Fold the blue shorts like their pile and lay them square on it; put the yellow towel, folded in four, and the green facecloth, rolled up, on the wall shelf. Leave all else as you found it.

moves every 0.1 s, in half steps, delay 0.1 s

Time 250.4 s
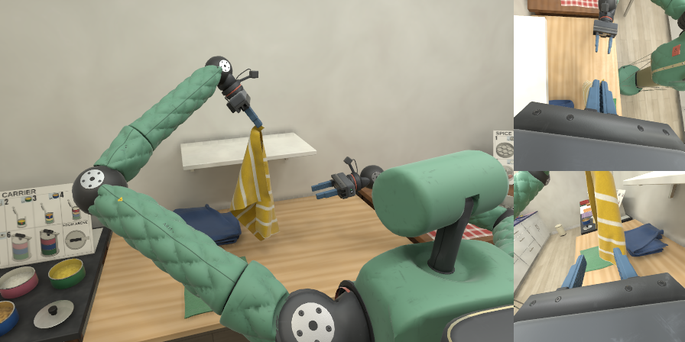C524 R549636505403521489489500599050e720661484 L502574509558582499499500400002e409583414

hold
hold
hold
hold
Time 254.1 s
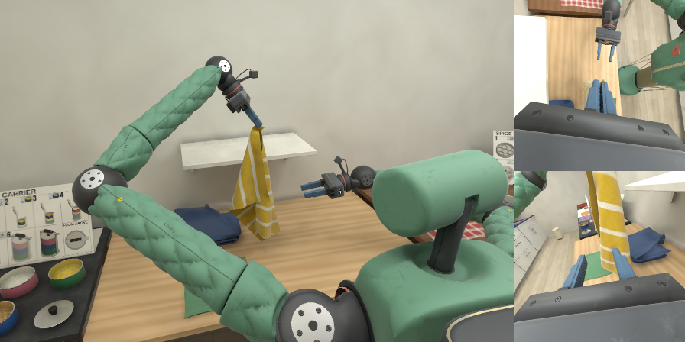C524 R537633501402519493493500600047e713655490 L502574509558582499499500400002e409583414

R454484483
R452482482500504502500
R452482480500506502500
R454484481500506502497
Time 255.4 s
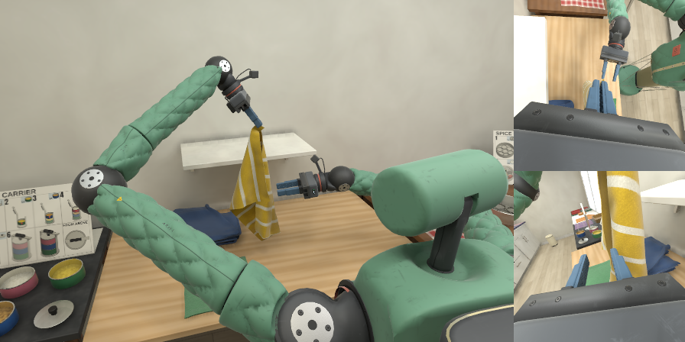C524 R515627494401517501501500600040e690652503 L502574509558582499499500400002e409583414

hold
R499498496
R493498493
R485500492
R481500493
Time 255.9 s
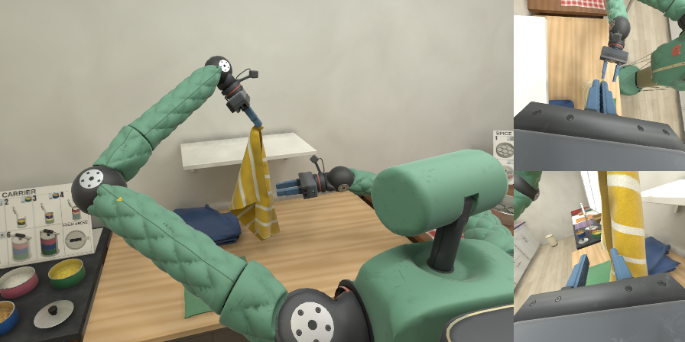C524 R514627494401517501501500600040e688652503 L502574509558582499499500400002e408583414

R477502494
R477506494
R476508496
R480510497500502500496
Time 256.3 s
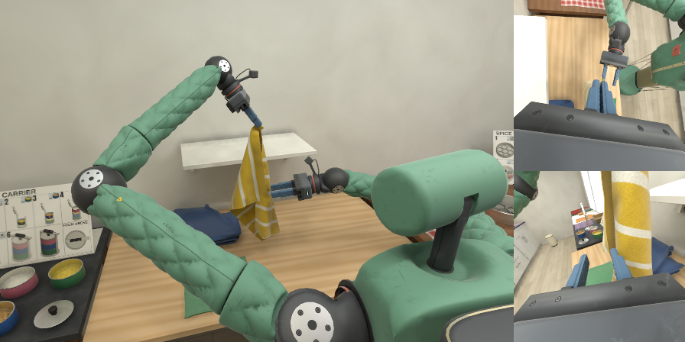C524 R510628493401517501501499600040e683654505 L502574509558582499499500400002e408583414

R486516498
R492520497500500500494
R498522498
R503522496
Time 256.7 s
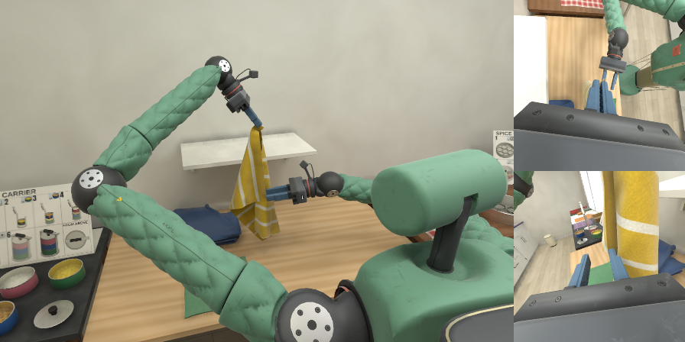C524 R506632493401517501501500600034e680659505 L502574509558582499499500400002e409583414

R505518497
R505510497
R503504496
R503500496
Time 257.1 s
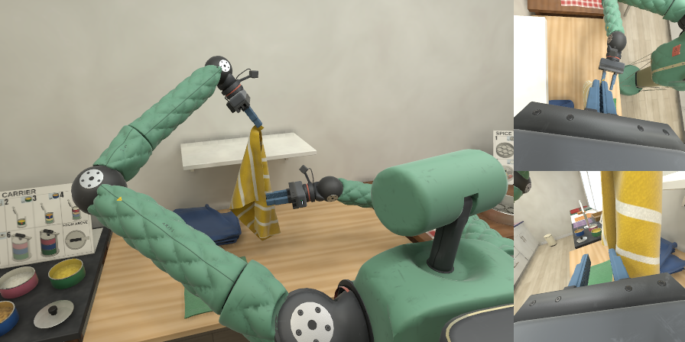C524 R506636493401517501501500600034e680661504 L502574509558582499499500400002e409583414

hold
hold
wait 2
Re501478504
Re509446507
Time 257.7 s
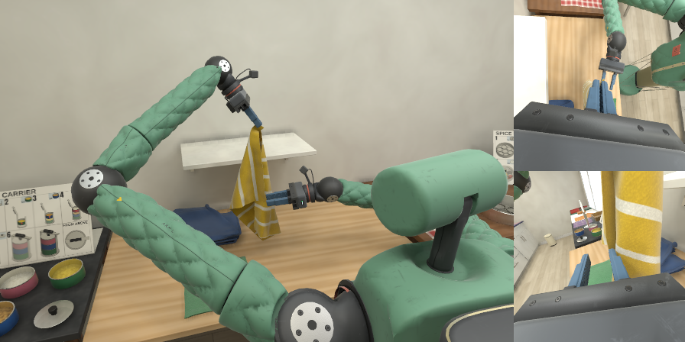C524 R506636493401517501501500600034e681660504 L502574509558582499499500400002e409583414

Re515424508
Re517418507
Re515416504
Re512420504
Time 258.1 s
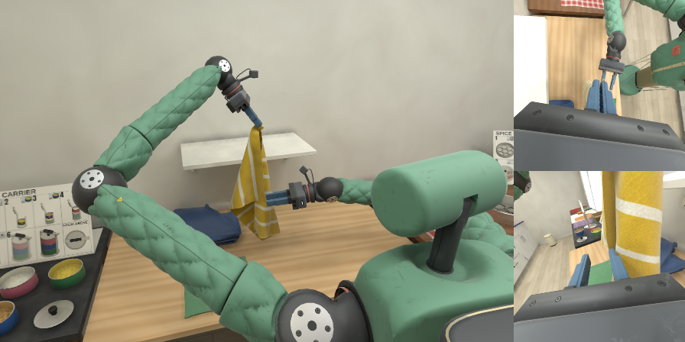C524 R506636493401517501501500600034e683649506 L502574509558582499499500400002e409583414

Re508424503
Re502428502
Re502428500
Re496438499
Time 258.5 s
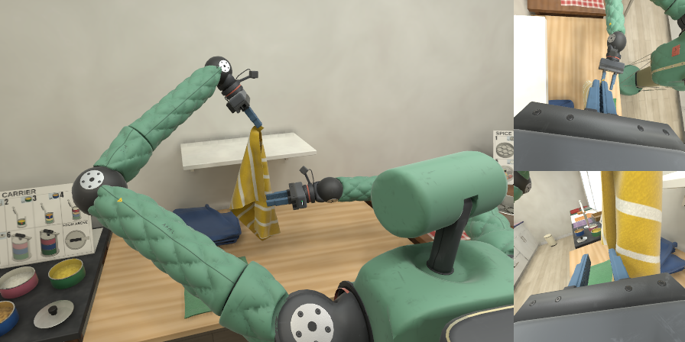C524 R506636493401517501501500600034e685631506 L502574509558582499499500400002e409583414

Re496446499
Re494454499
hold
hold
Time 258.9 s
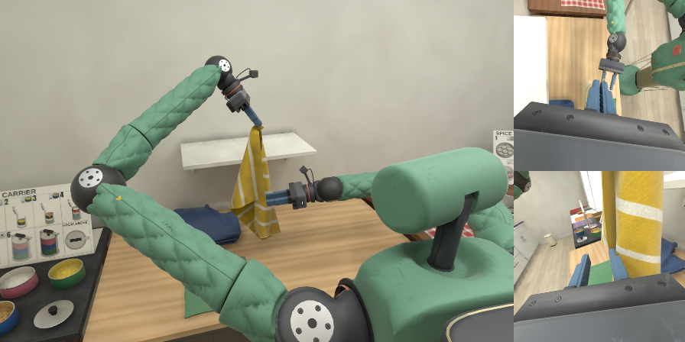C524 R506636493401517501501500600034e685624506 L502574509558582500499500400002e408583414

hold
hold
hold
hold
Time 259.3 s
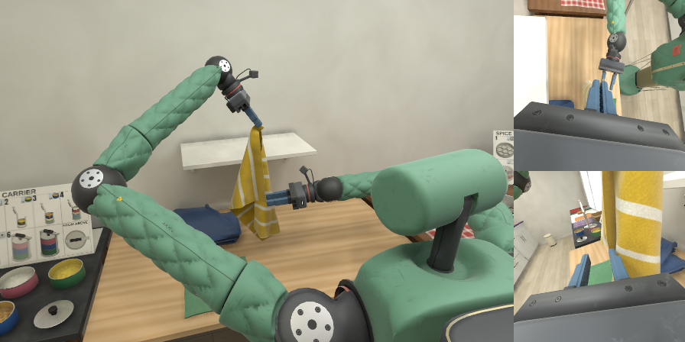C524 R506636493401517501501500600034e685624506 L502574509558582499499500400002e408583414

hold
R504496499500504500500
R506494499500508500500
R511492498500516500500
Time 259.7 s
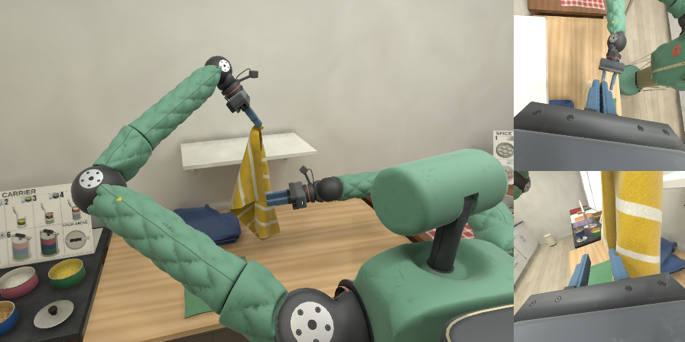C524 R506636493402517502502500600034e685624506 L502574509558582499499500400002e408583414

R512490500500520502500
R514490498500524502500
R514490500500526502497
R512490500502528502500e481552503
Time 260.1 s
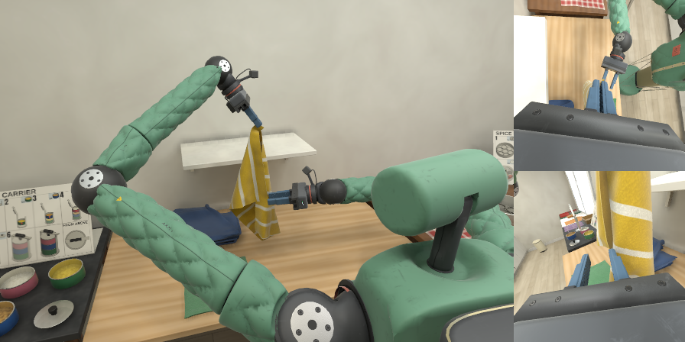C524 R508635493403517515515500599034e685635506 L502574509558582499499500400002e408583414

R510490500502528502500
R508490499502528502500
R506494501502528502500
R504494501502526502500
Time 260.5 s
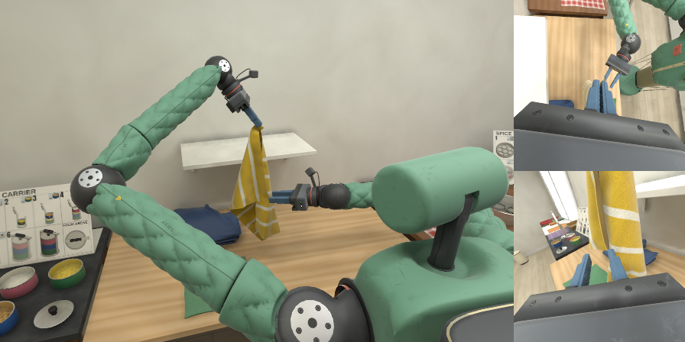C524 R510633494408516536537500593031e679646507 L502574509558582500499500400002e408582414

R504492501500526502500e460522510
R504494503500524502500e464512510
R501494504502520502500
R495494507502512500500
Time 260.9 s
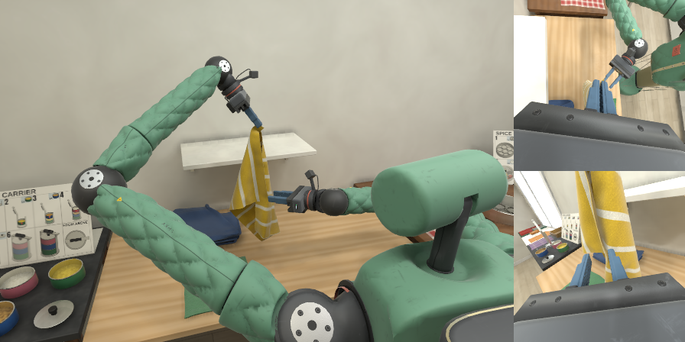C524 R510633494415514550551500586031e673649509 L502574509558582499499500400002e409583414

R491496509
R489498508
R489500508
R489500506
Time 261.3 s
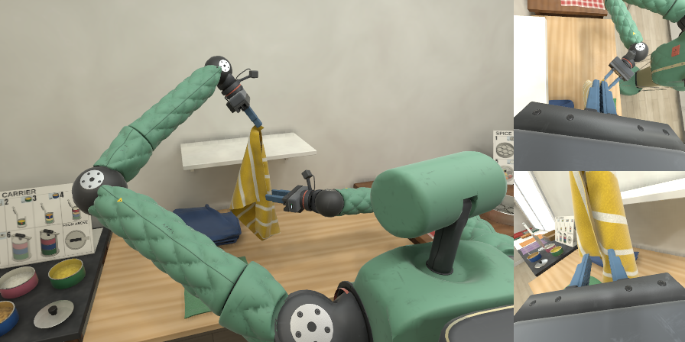C524 R508632496418514555555499583031e668649510 L502574509558582499499500400002e409583414

R489500506
R491498503
R496498501
R500498500
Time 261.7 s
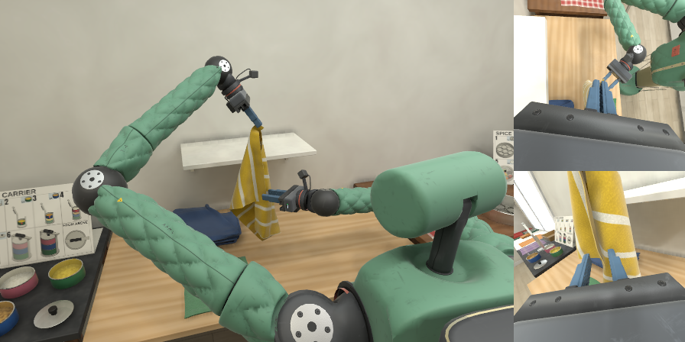C524 R505633498417514555555499583031e666649510 L502574509558582499499500400002e409583414

hold
hold
hold
hold
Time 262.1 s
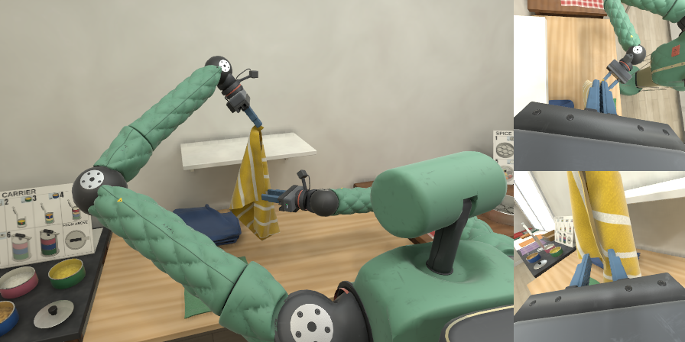C524 R505633498417514555555499583031e666650510 L502574509558582499499500400002e409583414

hold
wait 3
R505494497
R509490493500498502500
R514484490502496502500
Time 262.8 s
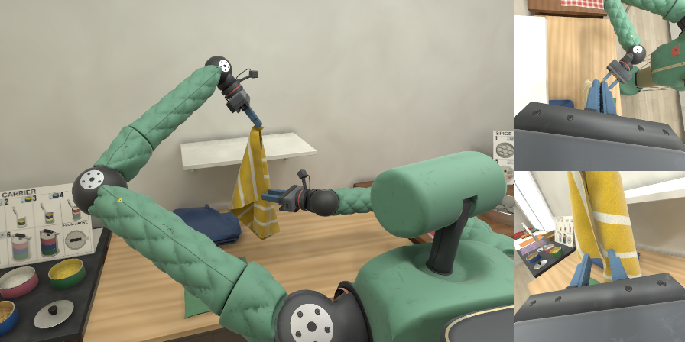C524 R505633498417514555555500583031e666650510 L502574509558582499499500400002e409583414

R518480487502494502500
R519478485502492502500e525492494
R519478485502492502500e529490495
R519478485502492502500e531490495
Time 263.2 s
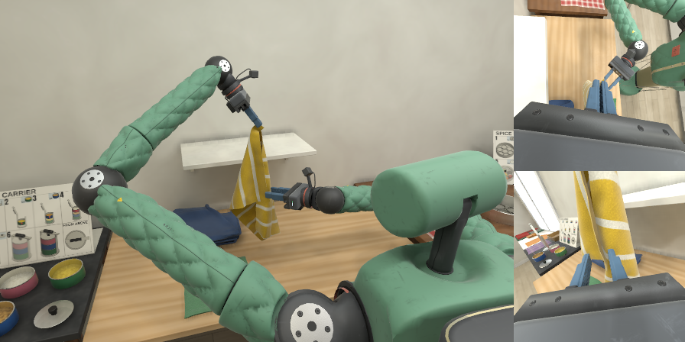C524 R509629496415512551551500586031e670648509 L502573509558582499499500400002e409583414

R518480487502492502500
R514482488502494502500
R511488492500496502500
hold
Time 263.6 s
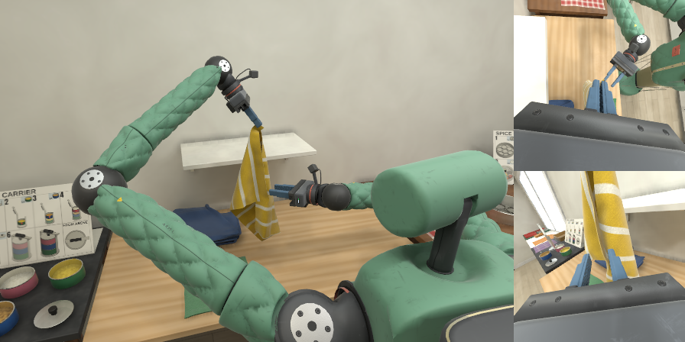C524 R512626494412510547547500588031e675646508 L502574509558582499499500400002e409583414

hold
hold
hold
hold
hold
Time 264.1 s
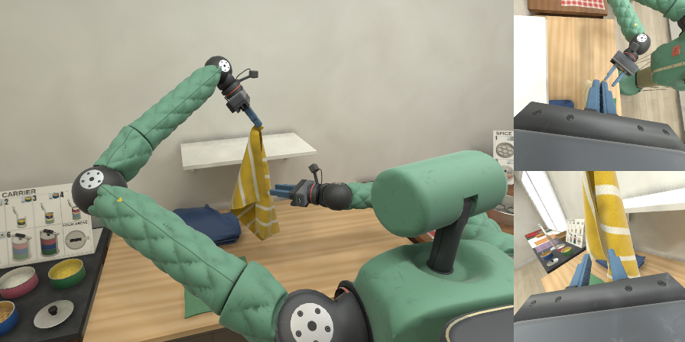C524 R512626494412510546547500588031e676646508 L502574509558582499499500400002e409583414

hold
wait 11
R498498498
R496498497
R490502498
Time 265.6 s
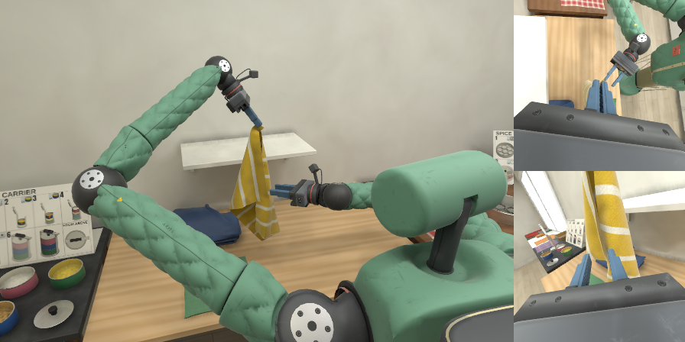C524 R511626494412510546547500588031e675646508 L502574509558582499499500400002e409583414

R488504500
R484504501
R484504501
R484504501
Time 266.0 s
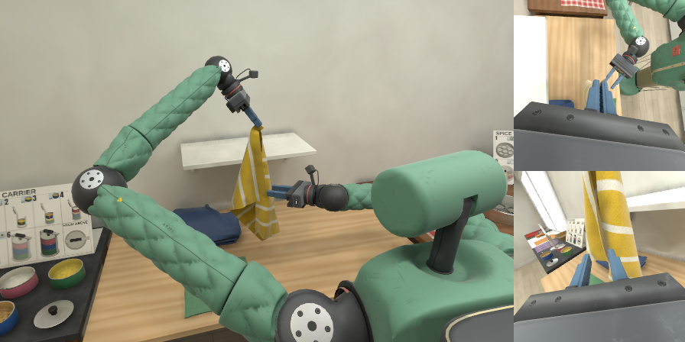C524 R509627494412510546547500588031e672647509 L502574509558582499499500400002e409583414

R485504504
R485504506
R485504506e486506502
R487504506e491500503
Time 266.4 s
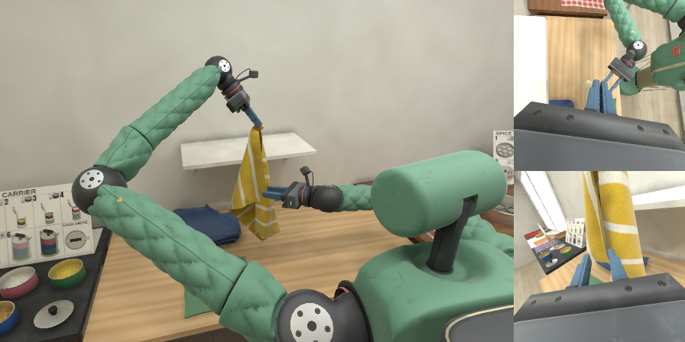C524 R505628495412510546547500588031e669649509 L502574509558582499499500400002e409583414

R487502506e493504503
R491502505e492510501
R495498503
R500498502
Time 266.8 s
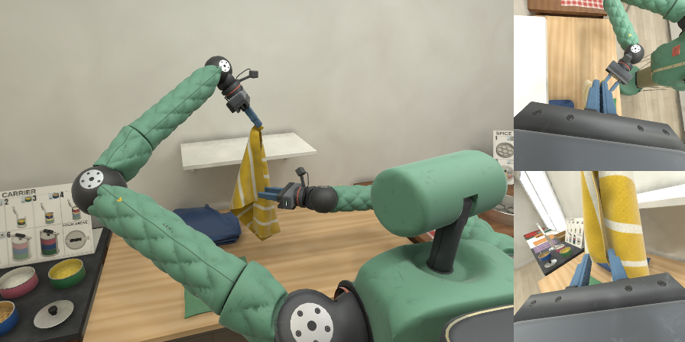C524 R502630497412510546547500588031e666649510 L502574509558582499499500400002e409583414

hold
hold
hold
hold
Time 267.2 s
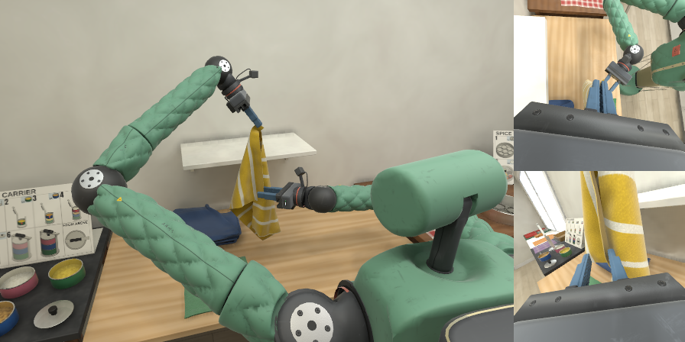C524 R501630497412510546547500588031e666649510 L502574509558582499499500400002e409583414

hold
hold
hold
hold
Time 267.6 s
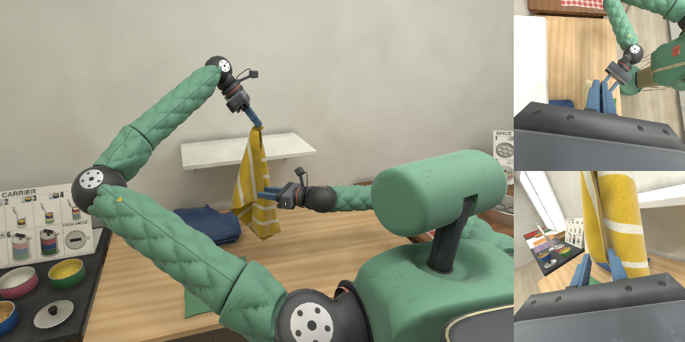C524 R501630497412510546547500588031e666649510 L502574509558582499499500400002e409583414

hold
hold
hold
hold
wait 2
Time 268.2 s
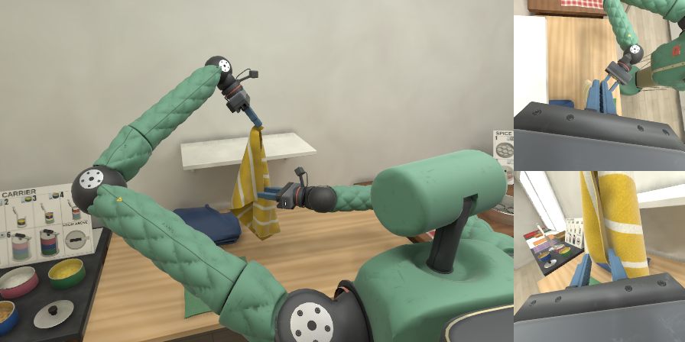C524 R501630497412510546547500588031e666649510 L502574509558582499499500400002e409583414

hold
R502498498500500500491
R502498500500500500484
R502498500
R502498500500500500493
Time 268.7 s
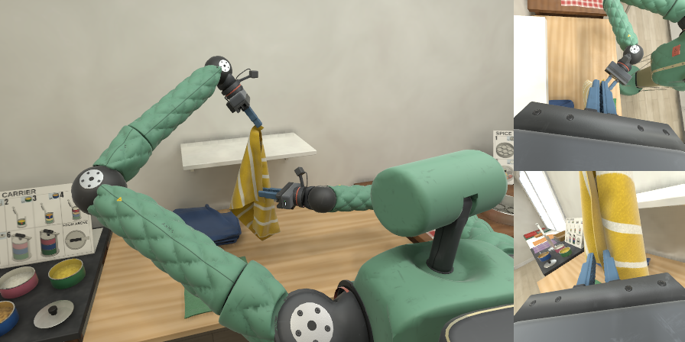C524 R501630497412511546547500588015e666649510 L502574509558582499499500400002e409583414

R502498500
R502498500502500500495
R502498500
R502498500
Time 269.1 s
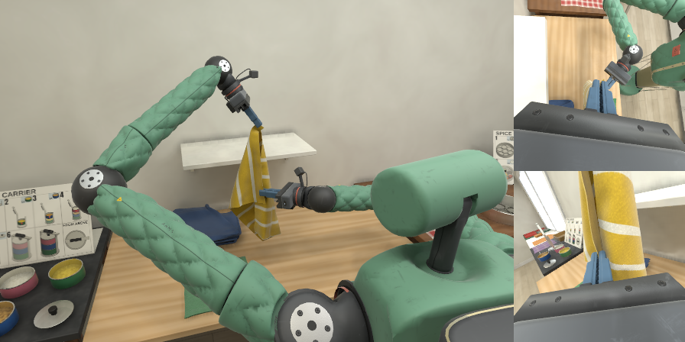C524 R501630498412510546547500588002e666649510 L502574509558582499499500400002e409583414

R502498500
hold
hold
hold
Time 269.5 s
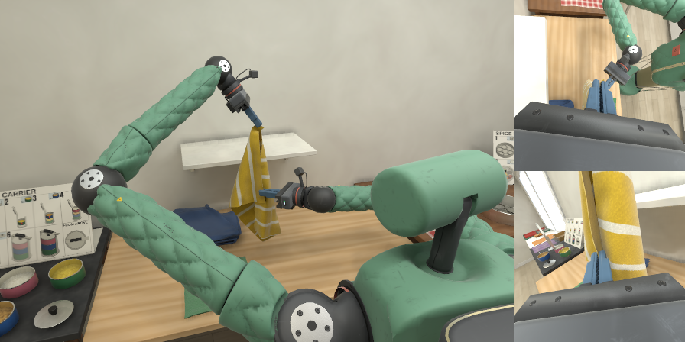C524 R501630498412510546547499588002e666649510 L502574509558582499499500400002e409583414

hold
hold
hold
hold
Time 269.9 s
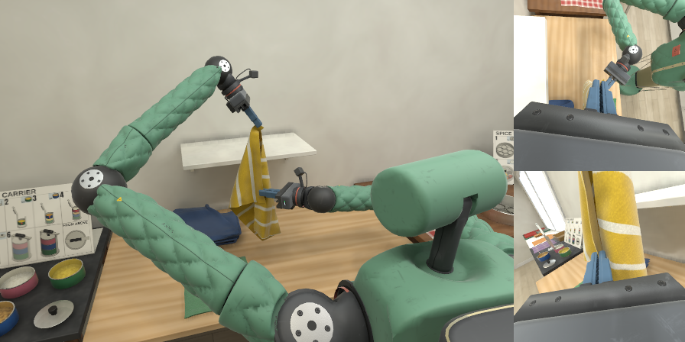C524 R501630498412510546547499588002e666649510 L502574509558582499499500400002e409583414

hold
hold
hold
hold
hold
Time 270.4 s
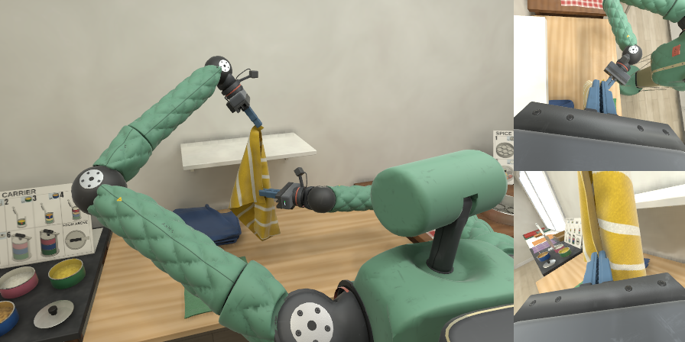C524 R501630498412510546547499588002e666649510 L502574509558582499499500400002e409583414

hold
hold
hold
hold
hold
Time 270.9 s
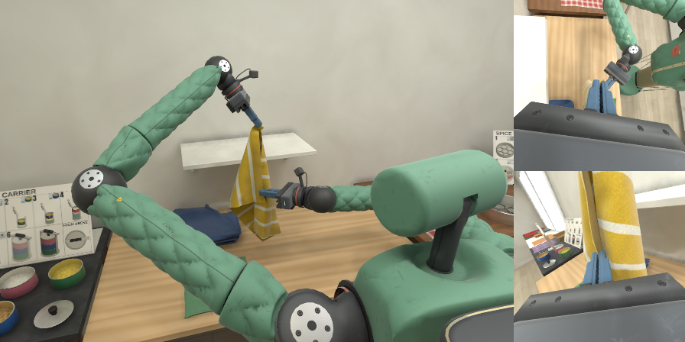C524 R501630498412510546547499588002e666649510 L502574509558582499499500400002e409583414

hold
R510494500498498498500 L504496499
R520492501497498495500 L504496501502498500500
R534490503493498491500 L506496503502494500500
R542488503492496487500 L508496503502492500500
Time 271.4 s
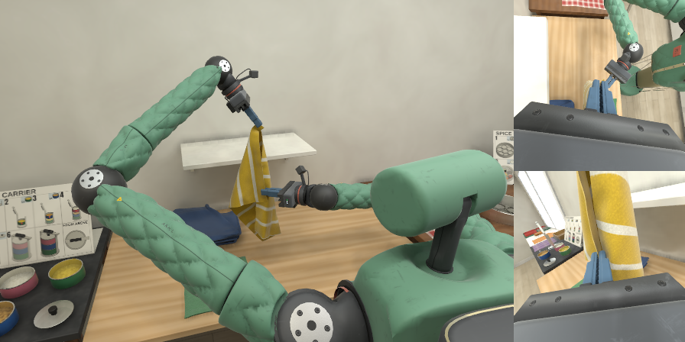C524 R503630499412513545546500589002e669647510 L502574510558582501500500400002e409583414

R552484504491496482500e558424489 L509496506502488500500
R558482503489496480500e565412484 L511498508502486500500e504504511
R564480502485496479500 L513498510502486500500e507496509
R564476502483496479500 L517496511502484500500
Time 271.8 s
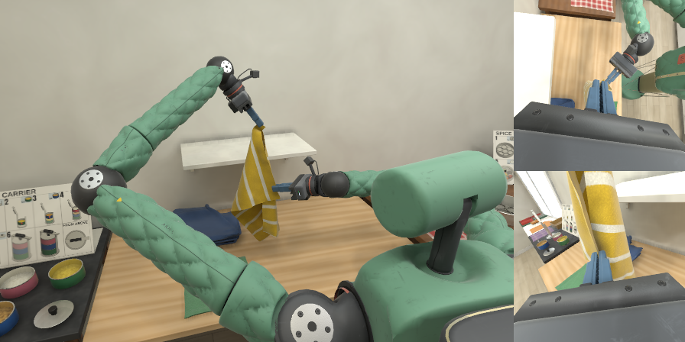C524 R516627500414529541543501590002e684628506 L504574512557582507510501401002e409582413

R565478500483496479500 L520496513500484500500
R565476500481498479500 L520496515498482500500
R565476498479498480500 L522498516496482499500
R561474496478498482500 L524498516496480499500
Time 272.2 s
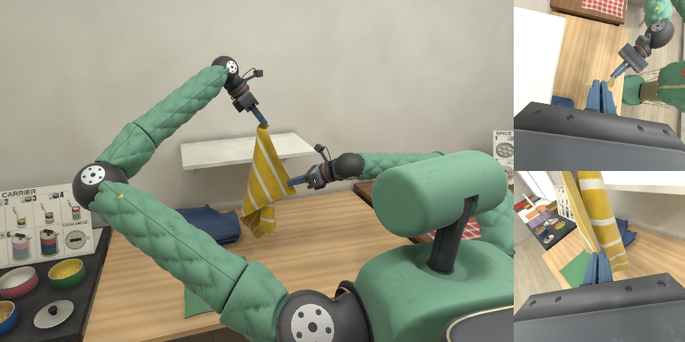C524 R527623501418545535542506590002e694617502 L507574515556582513521501402002e410581414

R560472491476500484500e543456470 L527498519494480499500
R559470487476502484500 L531498519492478497500
R555468482474502486500 L533500519492478497500e521482522
R556468480474504486500 L535502522492476497500
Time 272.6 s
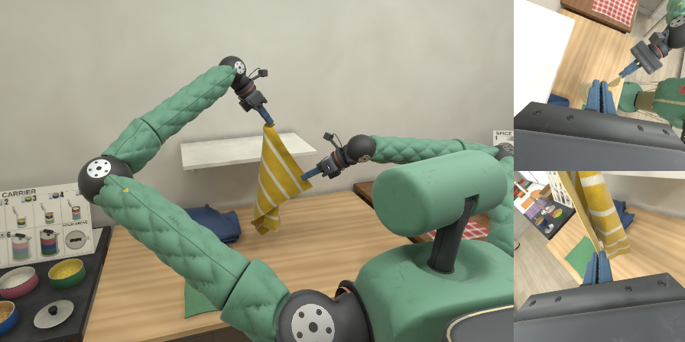C524 R541617499425561526544517588002e705604494 L513574520555582517537495407002e413577416

R552468480474504486500 L539502522492476497500
R552468478474506488500 L543506523490476496500
R550470478476506488500 L545508523490476496500
R552470480476506488500e521488483 L547506522492478497500e530480529
